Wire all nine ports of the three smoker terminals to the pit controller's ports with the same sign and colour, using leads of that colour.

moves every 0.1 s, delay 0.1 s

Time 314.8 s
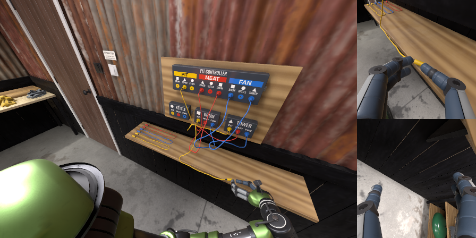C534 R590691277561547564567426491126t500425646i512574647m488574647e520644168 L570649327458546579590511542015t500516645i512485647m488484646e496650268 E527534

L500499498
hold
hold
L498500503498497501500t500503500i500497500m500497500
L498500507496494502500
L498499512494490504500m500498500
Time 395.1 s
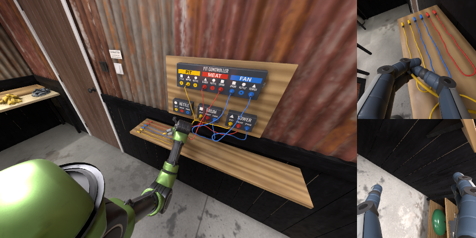C534 R590691277561547564566426491126t500425646i512574647m488574647e520644167 L482639411432561540566529569000t500498641i512500643m488500643e477644310 E527534

L560521495500496501500
L555521495499497501500
L544521495499498500500
L533521495
L524520495
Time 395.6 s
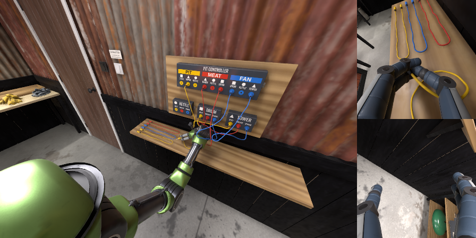C534 R590691277561547564567426491126t500425646i512574647m488574647e520644167 L504648409429561535562530572000t500498641i512500643m488500643e486640311 E527534

L519516496
L511510497
hold
L501501499
hold
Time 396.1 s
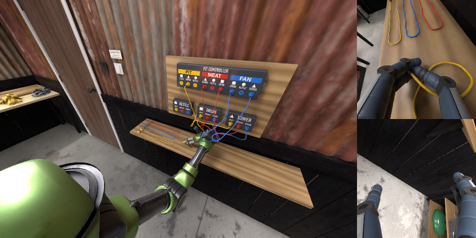C534 R590691276561547564567426491126t500425646i512574647m488574647e520644167 L512654408429561535562530573000t500498641i512500643m488500643e489639310 E527534

hold
hold
hold
hold
Lt500482489i500485504
hold
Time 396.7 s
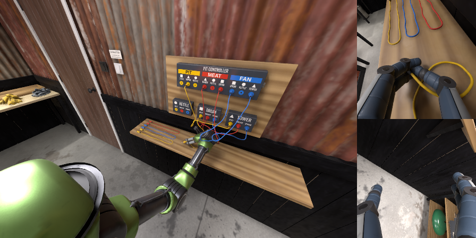C534 R590691277561547564567426491126t500425646i512574647m488574647e520644167 L512654408429561535562530573000t500498641i512500643m488500643e489639310 E527534

Li500478507
Li500478506
Li500478505
Li500477502
Li500477500
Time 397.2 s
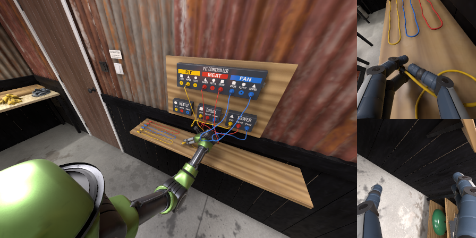C534 R590691277561547564567426491126t500425646i512574647m488574647e520644167 L512654408429561535562530573000t500494640i512474651m488498643e489639310 E527534

Li500477499
Li500477497
Li500483498
Li500488498
Li500492499
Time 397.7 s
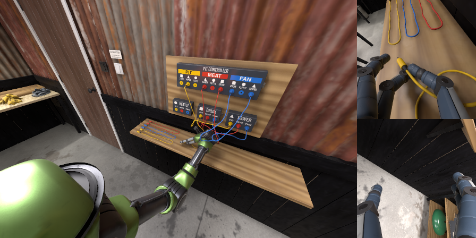C534 R590691277561547564567426491126t500425646i512574647m488574647e520644167 L512654408429561535562530573008t500493639i512439649m488498643e489639310 E527534

Li500493499
Li500494499m500494502
Li500495499m500487502
Lm500482505
Li500498499m500478505
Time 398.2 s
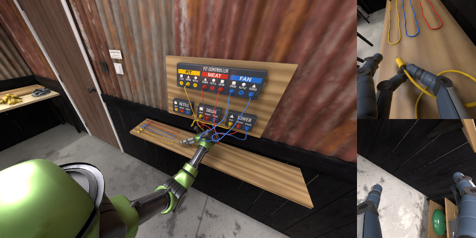C534 R590691276561547564567426491126t500425646i512574647m488574647e520644167 L512654408429561535562530573012t500490637i512430648m488492645e489639310 E527534

Li500498499m500478504
Lm500477503
Lm500478501
Lm500480499
Lm500483497
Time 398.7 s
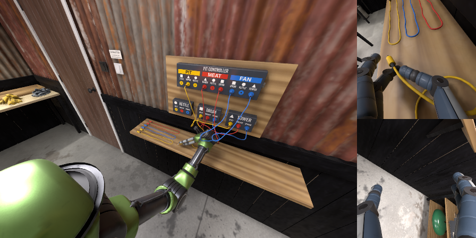C534 R590691277561547564567426491126t500425646i512574647m488574647e520644167 L512654408429561535562530573020t500481630i512427647m488460651e489639310 E527534

Lm500485496
hold
hold
Li500499500
L502497498m500499500
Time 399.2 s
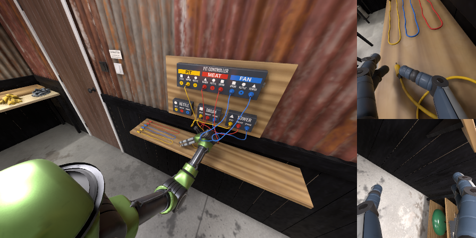C534 R590691277561547564567426491126t500425646i512574647m488574647e520644167 L512654408429561535562530573030t500481630i512427647m488440647e489639310 E527534

L507493495
L513488491
L518484488
L519483486
L517484488
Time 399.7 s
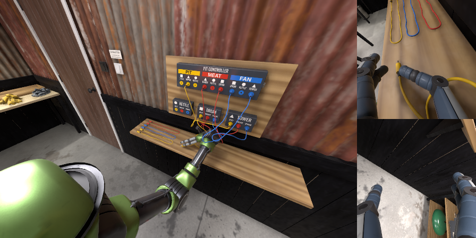C534 R590691276561547564567426491126t500425646i512574647m488574647e520644167 L517651405429561535562530572031t500481630i512426647m488439647e493638310 E527534

L512487491
L507493495
L503497497
hold
hold
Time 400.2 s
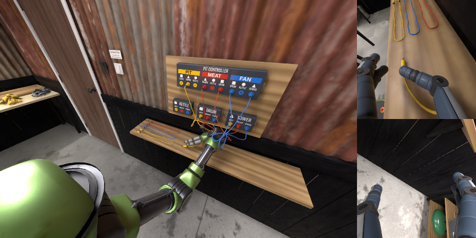C534 R590691277561547564567426491126t500425646i512574647m488574647e520644167 L521647402429561535562530573031t500481630i512426647m488439647e495637310 E527534

hold
hold
hold
L498499500
hold
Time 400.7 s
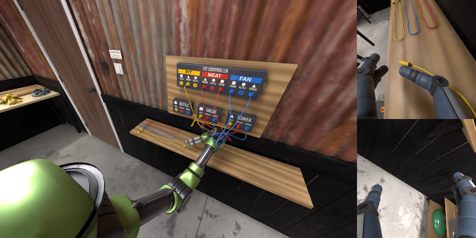C534 R590691277561547564567426491126t500425646i512574647m488574647e520644167 L521647402429561535562530573031t500481630i512426647m488439647e495637310 E527534

hold
hold
hold
hold
Lt500502502i500501500m500501500
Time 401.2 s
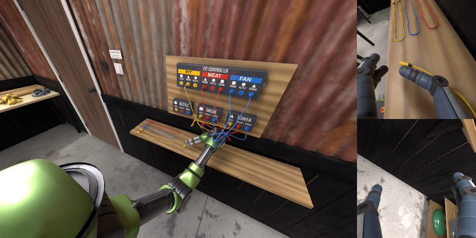C534 R590691276561547564567426491126t500425646i512574647m488574647e520644167 L521647402429561535562530573031t500481630i512426647m488439647e495637310 E527534

L499499498501498501500t500535514i500509500m500509500
L499500498501497501500t500541515i500512500m500512500
L499500497501496501500i500510499m500512500
L499499498500495501500i500510499m500512500
L499499497500495501500t500506501i500511500m500512500
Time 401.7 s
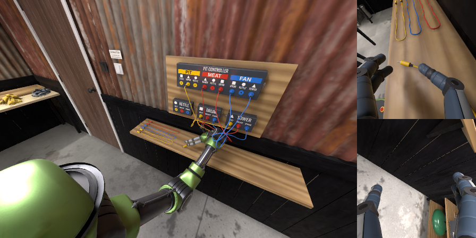C534 R590691276561547564567426491126t500425646i512574647m488574647e520644167 L520647402427560533559530575057t500518645i512439647m488451647e495636310 E527534

L499499498500495502500i500512500m500512500
L499500498501496502500i500512500m500512500
L499500498501496502500i500511500m500512500
L499500497501496501500i500512500m500512500
L499499497500496501500i500512500m500512500
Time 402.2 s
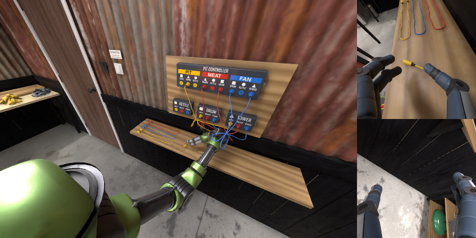C534 R590691276561547564567426491126t500425646i512574647m488574647e520644167 L520647401423558529553531579043t500522646i512456647m488469647e497634311 E527534

L499500497500495501500i500512500m500505500
L499499498500495501500i500512500m500505500
L499499498501495501500i500512500
L499500498501496501500t500499500i500501500m500501500
L499500497501496502500t500492498i500503499m500506499
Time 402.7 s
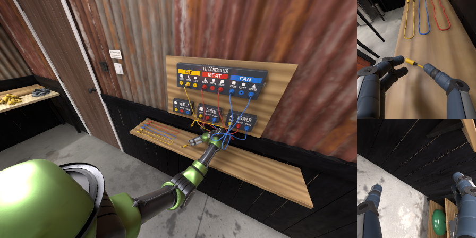C534 R590691276561547564567426491126t500425646i512574647m488574647e520644167 L520647400421557524547532582030t500522646i512472647m488478647e498633312 E527534

L499500497500496502500t500501500i500504500m500501500
L499499497500496502500t500502500
L499499498500496501500i500505500
L499500498501495501500
L499500498501495501500
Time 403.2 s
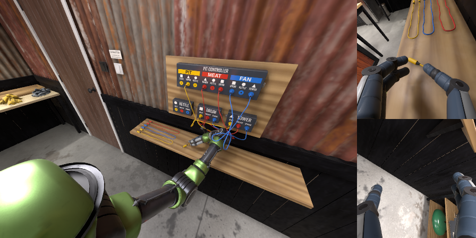C534 R590691276561547564567426491126t500425646i512574647m488574647e520644167 L520647399418554519542532585026t500521645i512477647m488480646e500631313 E527534

L499500498501495501500
L498499498500496502500i500501500
L498499498500496502500
L499500497500496502500
L499500497501495501500
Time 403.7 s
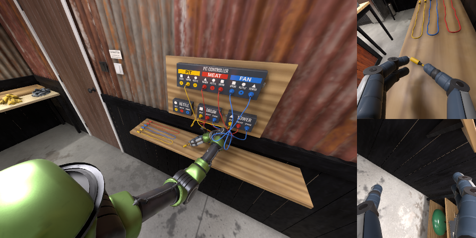C534 R590691276561547564567426491126t500425646i512574647m488574647e520644167 L519647398416552513534533588026t500522645i512479646m488480646e501628314 E527534

L499500497501496501500
hold
hold
L499499499500499500500
hold
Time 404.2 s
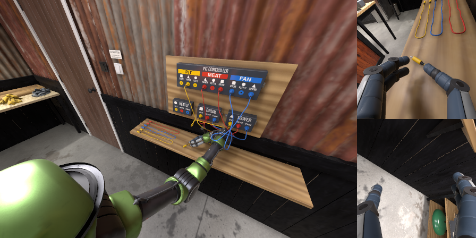C534 R590691276561547564567426491126t500425646i512574647m488574647e520644167 L519648398415551510530532590026t500522645i512479646m488480646e502628315 E527534

hold
hold
L492503501
L484506503
L476511505
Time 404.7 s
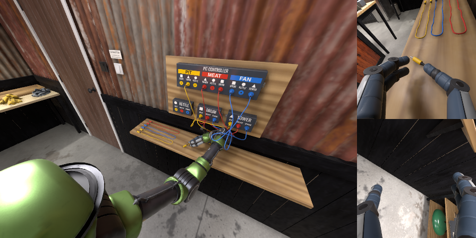C534 R590691276561547564567426491126t500425646i512574647m488574647e520644167 L518648398415551510530532590026t500522645i512479646m488480646e502628315 E527534

L473513505
L477514504
L483514503
L492510501
L496507500
